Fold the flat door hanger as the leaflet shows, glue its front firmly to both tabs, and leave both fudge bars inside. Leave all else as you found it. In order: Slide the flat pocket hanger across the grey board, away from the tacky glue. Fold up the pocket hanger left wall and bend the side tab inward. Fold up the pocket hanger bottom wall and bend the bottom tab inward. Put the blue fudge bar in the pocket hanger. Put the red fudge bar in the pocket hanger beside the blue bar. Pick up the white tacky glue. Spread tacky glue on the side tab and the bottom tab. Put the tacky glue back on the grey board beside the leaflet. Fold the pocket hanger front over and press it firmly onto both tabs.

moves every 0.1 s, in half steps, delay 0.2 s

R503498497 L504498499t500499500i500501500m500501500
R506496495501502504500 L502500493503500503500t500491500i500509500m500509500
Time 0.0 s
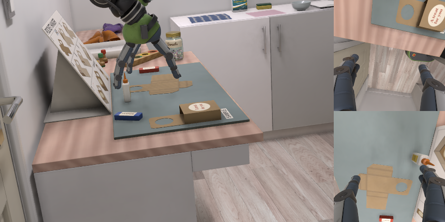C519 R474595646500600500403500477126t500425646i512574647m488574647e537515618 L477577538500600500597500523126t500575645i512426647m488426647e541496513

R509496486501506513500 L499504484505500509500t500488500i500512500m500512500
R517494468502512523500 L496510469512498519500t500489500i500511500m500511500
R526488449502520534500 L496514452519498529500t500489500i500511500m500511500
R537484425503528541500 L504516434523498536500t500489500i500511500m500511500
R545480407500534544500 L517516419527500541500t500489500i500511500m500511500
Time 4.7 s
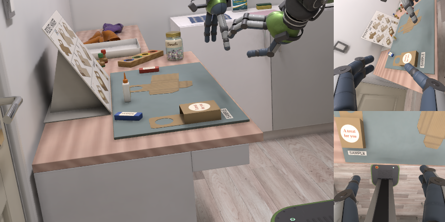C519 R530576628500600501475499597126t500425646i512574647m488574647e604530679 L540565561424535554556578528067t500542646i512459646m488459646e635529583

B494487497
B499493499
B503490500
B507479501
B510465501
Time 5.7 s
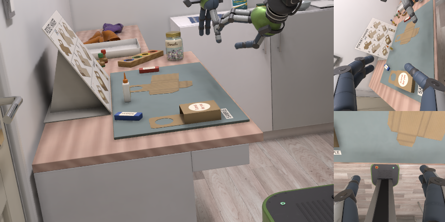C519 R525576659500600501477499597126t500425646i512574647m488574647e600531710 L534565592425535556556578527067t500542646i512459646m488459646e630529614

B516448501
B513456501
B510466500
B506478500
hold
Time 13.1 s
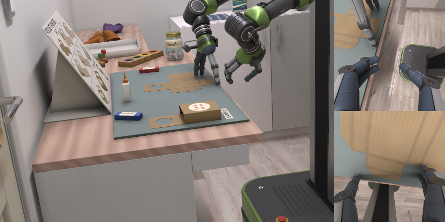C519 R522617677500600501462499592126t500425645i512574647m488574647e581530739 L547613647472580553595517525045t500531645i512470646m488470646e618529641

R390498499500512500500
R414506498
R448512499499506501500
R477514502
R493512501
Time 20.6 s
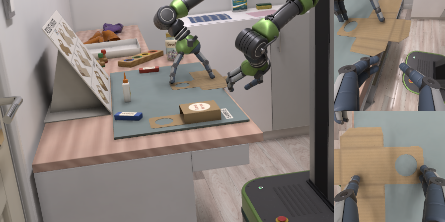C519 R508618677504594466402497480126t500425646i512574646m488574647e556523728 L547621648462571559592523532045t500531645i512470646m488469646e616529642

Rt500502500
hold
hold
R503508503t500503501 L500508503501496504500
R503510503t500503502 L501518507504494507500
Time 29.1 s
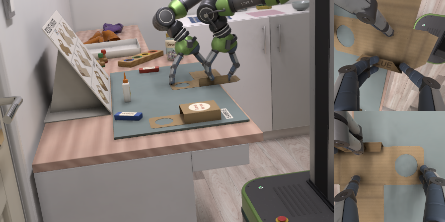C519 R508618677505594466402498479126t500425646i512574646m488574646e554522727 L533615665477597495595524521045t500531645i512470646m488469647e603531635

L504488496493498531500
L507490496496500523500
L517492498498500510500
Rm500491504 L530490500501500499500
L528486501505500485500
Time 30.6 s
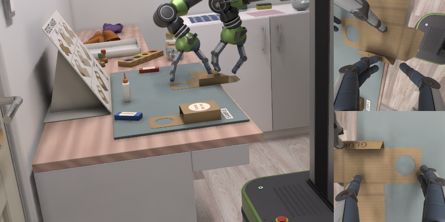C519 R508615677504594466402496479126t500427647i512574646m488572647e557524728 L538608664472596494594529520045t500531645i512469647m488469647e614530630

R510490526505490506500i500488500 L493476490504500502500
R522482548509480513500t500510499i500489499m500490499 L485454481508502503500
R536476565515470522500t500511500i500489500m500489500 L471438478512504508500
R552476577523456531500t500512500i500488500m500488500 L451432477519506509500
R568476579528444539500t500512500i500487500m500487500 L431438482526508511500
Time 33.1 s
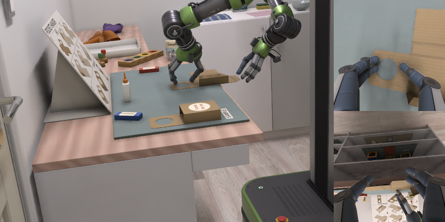C519 R556622688436576492513500401072t500455645i512544646m488544646e589531746 L501616672478589539597515520045t500531645i512470646m488469647e573526638

R492522491t500512500i500488500m500488500
R485522490t500503500i500498500m500498500
R481510491t500513498i500490499m500490499
R481494488500500497500t500502500i500498500m500498500
R483474491500500492500t500513497i500490498m500490498 L503508500
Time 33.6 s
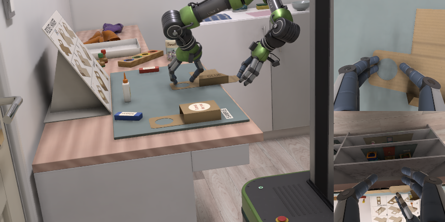C519 R554625686436576492513500401053t500465646i512535647m488535646e589531742 L501616672478589539597515520045t500531645i512470646m488469647e573526638

R485458492502500482500t500498501i500500501m500500501 Lt500502502
R483450494504500472500
R479452495504500463500i500502501
R472456496504500458500 Lt500503501
R463460499506500456500m500501500
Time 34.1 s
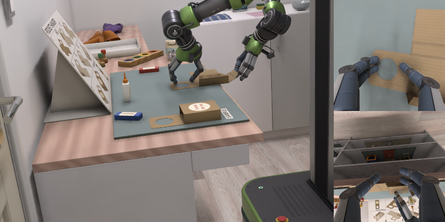C519 R551618684446584493513500401043t500470645i512530647m488530647e589531746 L501616672478589539597515520044t500531646i512470646m488469647e573526638

R453466500506500456500m500501500
R448474497506500456500
R445486496502500458500 Lt500503501
R445498496496500460500
R449508498489498467500
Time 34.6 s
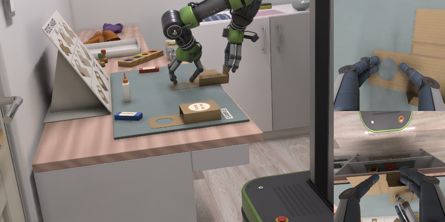C519 R542611684478598496513499401045t500469646i512530647m488531647e589531745 L501616672478589539597515520045t500531646i512470646m488469647e573526638

R456516500485498473500 Lt500503500
R466522499496500484500m500499499
R475524496509500492500 Lt500503500
R483522494517500501500
R490518495515500502500 Lt500503501
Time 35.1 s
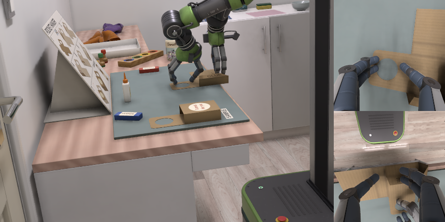C519 R532614683500600491513491401044t500469646i512530647m488531647e584530737 L501616672478589539597515520045t500532645i512470646m488469647e573526638

R499510499510500502500
hold
R501502501m500500501
hold
Lt500503502
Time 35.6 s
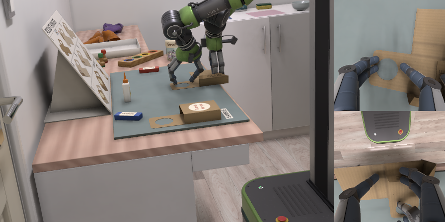C519 R530617682500600499513499401044t500469646i512530647m488530646e579529731 L500616672478589539597515520045t500532645i512470646m488469647e573526638

hold
Rm500501501
R504494504494500500500
R508484506487500498500
R524474508479500498500
R539468510475500496500
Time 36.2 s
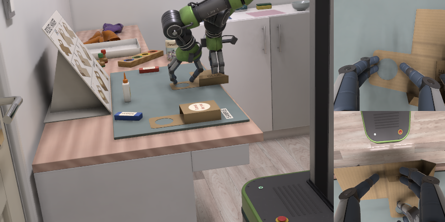C519 R530617682500600498513498401044t500469646i512530647m488530646e579529731 L501616672478589539597515520045t500532646i512470646m488469647e573526638

R549474509477496496500
R548482508483488497500
R532492503490476498500
R515496502494466500500
R506500500497458500500
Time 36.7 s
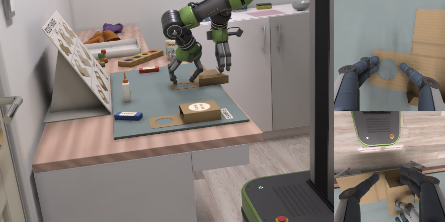C519 R538611684503598483516483403044t500469646i512530647m488531647e588531744 L501616672478589539597515520045t500531646i512470646m488469647e573526638

R501502501496456498500 Lt500504500
R499504501493458495500
R497504503489460494500
R494504505483464491500 Lt500503501
R493506507481464488500
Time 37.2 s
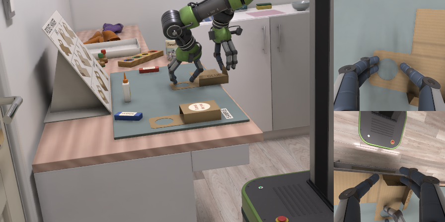C519 R540611684510598481543478412044t500469646i512530647m488531647e591531747 L500616672478589539597515520045t500532645i512470646m488469647e573526638

R491506505481464485500
R490506504482464487500
R490506498486466488500
R493504493488470490500
R498502480
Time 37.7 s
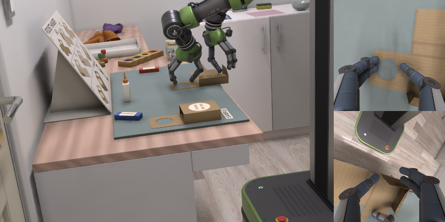C519 R539612685526593473563462432044t500469646i512530647m488531647e592530748 L500616672478589539597515520045t500532645i512470646m488469647e573526638

R501500472497496497500
R505500473500514500500
R505498482501528501500
R503498492499538501500 Lt500503502
R500498497497542500500
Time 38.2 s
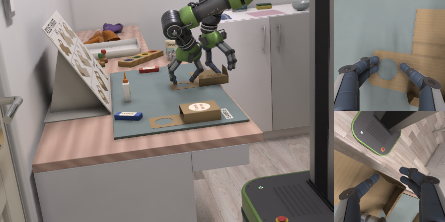C519 R538613681533590471568456441044t500469646i512530647m488531647e589531745 L500616672478589539597515520045t500532645i512470646m488469647e573526638

R497500497494544497500
R496500498496544496500
R496500498497544497500 Lt500503501
R496502498500544500500
R496504498504544502500m500499499
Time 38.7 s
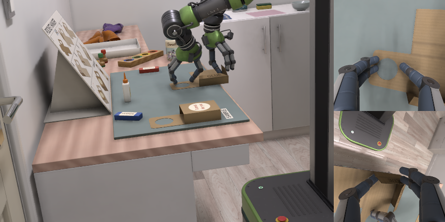C519 R538613679523589460546454424045t500468646i512530647m488531647e591531746 L501616672478589539597515520045t500531646i512470646m488469647e573526638

R499506499510540502500
R499508499520534504500t500501499
R500512497527524505500m500497499
R503512497535510506500
R503512497539500507500m500497500 Lt500503500
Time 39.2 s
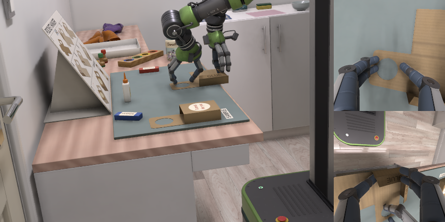C519 R536613678509591460521459411046t500468646i512530647m488532646e590531746 L501616672478589539597515520045t500532646i512470646m488469647e573526638

R506512497542494507500
R506512497542492507500
R504508496537494507500
R503504497528496507500t500501501
R501502499517498503500 Lt500503501
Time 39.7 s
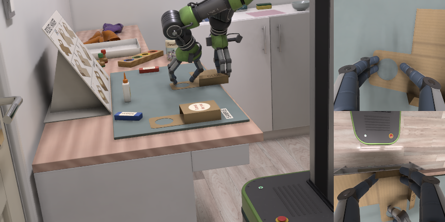C519 R536616678502599487520487403045t500468645i512530647m488530646e583530736 L500616672478589539597515520045t500532645i512470646m488469647e573526638

Ri500501500m500500501
Rm500501501
hold
Rm500501500
Rm500501500
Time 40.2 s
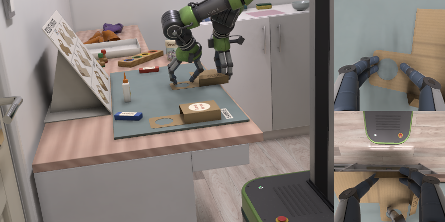C519 R536617678500600500522500403044t500468646i512531647m488529647e581529730 L500616672478589539597515520045t500532645i512470646m488469647e573526638

R501498501493500498500 Lt500503502
R501496501483500497500t500500499i500499500m500502500
R500494503473502495500
R500492506466502493500m500502500
R500488506461502490500 Lt500503501
R501486504458500490500t500501500
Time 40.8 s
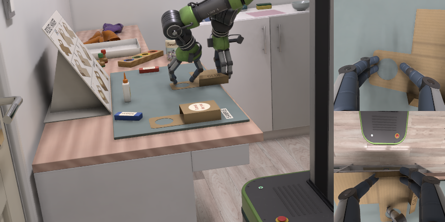C519 R536616678502600492522492403045t500468645i512531647m488530647e582530734 L501616672478589539597515520045t500532646i512470646m488469647e573526638

R501486504459500491500t500502500
R501486504461500493500m500499500
R501488504470500495500
R503490506479500495500
R501492516490500498500t500499500
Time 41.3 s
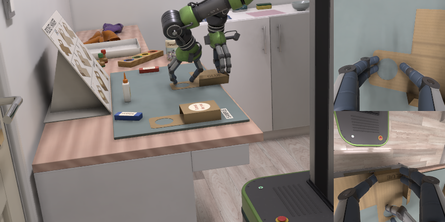C519 R536614678509592462520461410045t500469645i512530647m488531647e590531745 L501616672478589539597515520045t500531646i512470646m488469647e573526638

R500492527501500501500 Lt500503500
R500488530515500505500
R503484521527500505500
R505482512528502507500
R504484504524502505500 Lt500503501
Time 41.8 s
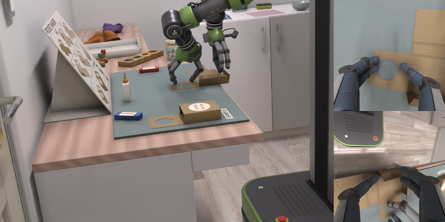C519 R536611682509590457520456412045t500468645i512530647m488530647e593530749 L501616672478589539597515520045t500532645i512470646m488469647e573526638

R504492502517500503500
R503496500
R501498501503500500500
hold
hold
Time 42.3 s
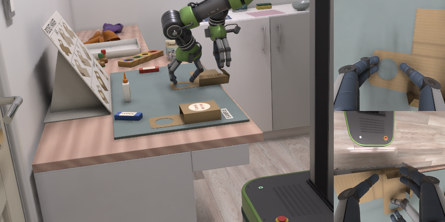C519 R537609684506596472521471406045t500468645i512530647m488530647e591531747 L500616672478589539597515520045t500532645i512470646m488469647e573526638

Lt500503502
L504506499
R501498499e503514503 Le513518499
Re504528504 Le518534499
Re505538506 Le523546498
Re505540506 Le523548498
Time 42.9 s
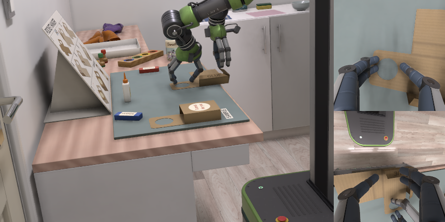C519 R537609684506596472520471406045t500468645i512530647m488530647e591531747 L500616672478589539597515520045t500532646i512470646m488469647e573526638

Re504540504 L503508500e520546498
R501500501e504534504 Le518540499
R501502501e503526503 L503510500e513530499
Re501514501 Lt500503500e510518499
hold
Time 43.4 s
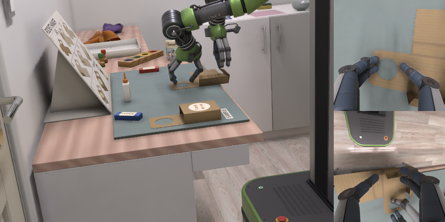C519 R537608684506596472520471406045t500468645i512530647m488530647e592539749 L500616672478589539597515520045t500532646i512470646m488469647e577536638

hold
hold
R493496504t500498500i500503500m500503500 L504502499t500505501i500497501m500497500
R481494512501502501500t500496500i500505500m500505500 L502496496498504504500t500507501i500495501m500496500
R464488525504502502500m500504500 L495482483495512507500t500508501i500496500
R446486536507504502500 L489468467491524514500t500507501
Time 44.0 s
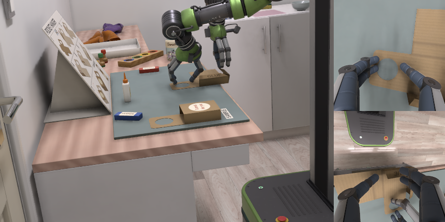C519 R537609684506596472520471406045t500468645i512530647m488531647e592541749 L500616672478589539597515520046t500532645i512469646m488469647e577538638

R430484545508504500500 L474456442486538521500t500502500
R419486553510506502500 L462454424481554526500t500498499i500499500
R413488559513506502500 L448456406475566526500t500497499
R408492563513508502500 L442464396469574523500t500497499
R407494562513508502500 L438470389468578519500
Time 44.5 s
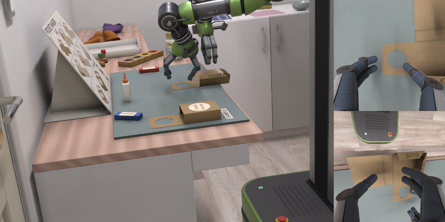C519 R524606692505597476518476405053t500465645i512535647m488534647e589541745 L496610663476589538596527498057t500539646i512466647m488465647e577538637

R407496562511508503500 L437476384467582514500t500499500
R409496560511506503500 L438482383464582511500
R410498562513506502500 L438486383463584510500
R410500562513506502500 L438488383466582513500
R408500563511506503500 L437490384465584516500
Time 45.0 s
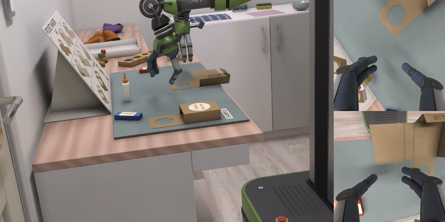C519 R503605706503599484513484402053t500465645i512535647m488534647e579541739 L482604638483594530572532438054t500536645i512465647m488465647e565534634

R408502563511506503500 L439496384468584519500
R409504560513508505500 L438500386468584521500
R414510558513506502500 L441512389471580522500
R420516552511506503500 L445520396472576520500
R435520544510504502500 L454528412478564518500
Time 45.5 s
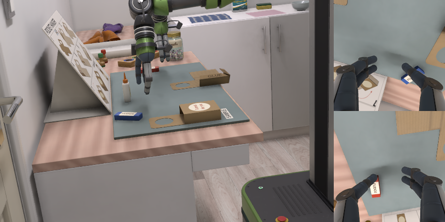C519 R482605720501600493508493401053t500465645i512535647m488534647e563537736 L468603612487598515515517403054t500536645i512465647m488465647e558530630

R451522535507504502500 L464530432482548513500
R471520522 L478528458488530511500
R487516512 L488520478493516507500
L496512493
R501502501501500501500 L501504499
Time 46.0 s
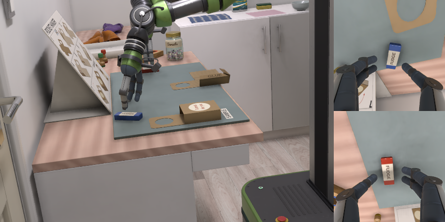C519 R467610730501600499504499400053t500465645i512535647m488534647e549532734 L458608593481598507470501405054t500536645i512465647m488465647e555528625

hold
hold
hold
R501508501t500504500i500496500m500496500 L501508501500502500500t500496500i500504500m500504500
R501518501t500505500i500495500m500495500 L501516501t500495500i500505500m500505500
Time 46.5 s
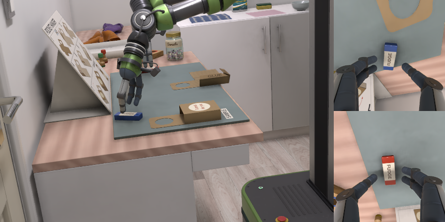C519 R467611730500600500504500400053t500465645i512535647m488534647e548531734 L457610592480598506467499406054t500536645i512465647m488465647e555528624

R503528500i500495500m500495500 L500528503t500495500i500505500m500505500
R504532499t500505500i500495500m500495500 L499532501t500495500i500505500m500506500
R504526499t500505500i500495500m500495500 L499526501t500495500i500505500m500506500
R503516500i500495500m500495500 L501516501t500495500i500505500m500506500
Rt500505500i500495500m500495500 Lt500495500i500505500m500506500
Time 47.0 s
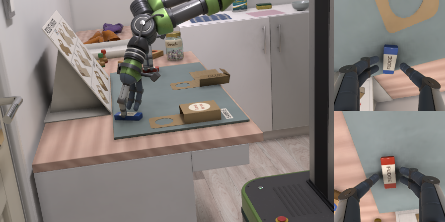C519 R467615730500600500504500400043t500469645i512530647m488529647e547531733 L457615593480598507466500406044t500531645i512470647m488470647e552526624

Rt500504500i500495500m500495500 Lt500495500i500505500m500506500
Rt500504500i500495500m500495500 Lt500495500i500505500m500506500
Rt500504500i500495500m500495500 Lt500495500i500505500m500506500
R501496501t500504500i500495500m500495500 L503496500t500499500i500505500m500501500
R501492501t500501500i500499500m500499500 L503492500t500499500i500501500m500502499
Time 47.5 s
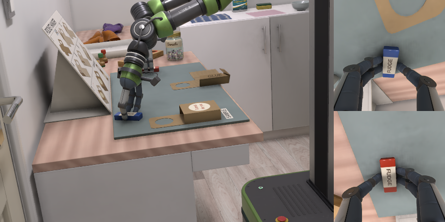C519 R467618730500600500504500400029t500476645i512523647m488522647e546530733 L457617593480598507466500406029t500524646i512477647m488479647e551525623

R501476501t500504499i500497499m500497499 L503476500t500495498i500503499m500505498
R503460500t500507498i500495498m500495498 L503458500t500491497i500504498m500507498
R503452500t500509497i500493498m500493498 L503450500t500490497i500506498m500508498
R504458502i500494498m500494498 L504456502
R503472500t500509497i500493498m500493498 L501472501i500506498
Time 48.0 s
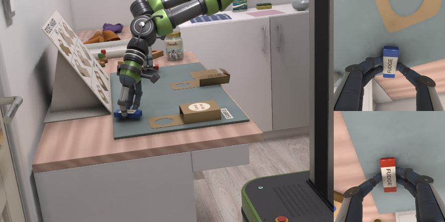C519 R467614730500600500504500400026t500477646i512521647m488520647e547531734 L457614592480598507467499406026t500523645i512479647m488480647e553527624

Rm500492498
L501496501
hold
hold
hold
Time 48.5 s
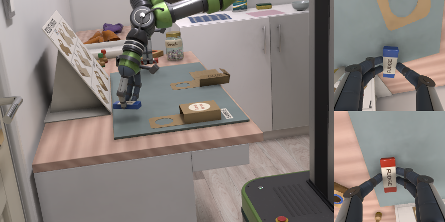C519 R467609730500600500504500400025t500478645i512521647m488520647e549532734 L457608593480598507466500406025t500522645i512479646m488480647e555528624

hold
R503498503
L503496500
hold
hold
hold
